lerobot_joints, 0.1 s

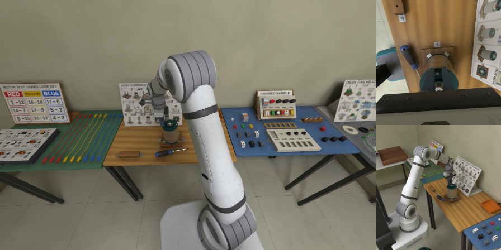R joints -17 31 96 0 54 -63, 588 160 156, -1 0 -100, 98 -18 -1, 14. Torso joints 477. Base. Camera 2 133 710, 69 -15 -71, -21 -98 0
{"j1.pos": -16.8, "j2.pos": 30.6, "j3.pos": 96.4, "j4.pos": 0.3, "j5.pos": 53.5, "j6.pos": -63.2, "grip.pos": 13, "t1.pos": 476.7, "forward.pos": 0.0, "left.pos": 0.0, "turn_left.pos": 0.0}

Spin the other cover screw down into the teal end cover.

{"j1.pos": -17.6, "j2.pos": 29.4, "j3.pos": 98.3, "j4.pos": 0.2, "j5.pos": 52.2, "j6.pos": -62.2, "grip.pos": 12, "t1.pos": 476.6, "forward.pos": 0.1, "left.pos": 0.0, "turn_left.pos": 0.0}
